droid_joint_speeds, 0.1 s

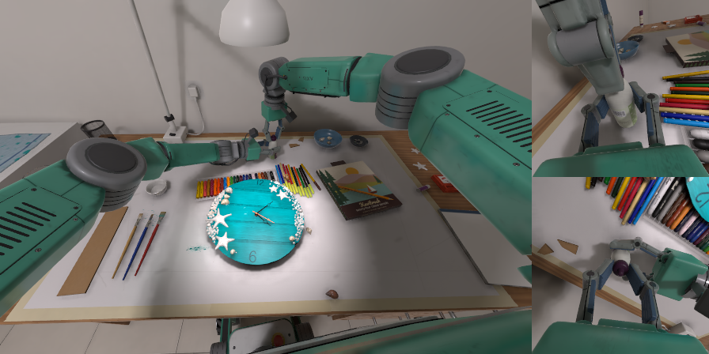R joints 96 9 69 49 107 79 -159, 672 -138 100, 0 0 -100, -29 96 0, 24. L joints 81 -6 48 39 53 -36 52, 673 -148 51, 26 -94 -23, -96 -27 0, 27. Torso joints 244. Base. Head -10 48. Camera 123 -15 496, 66 -11 -74, -17 -99 0

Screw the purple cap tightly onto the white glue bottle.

[0.00, -0.01, -0.06, 0.00, 0.05, -0.04, 1.17, 1.00, 0.01, 0.01, 0.03, 0.05, 0.03, 0.07, -0.02, 1.00, 0.000, 0.000, 0.000, 0.00, 0.00, 0.00]
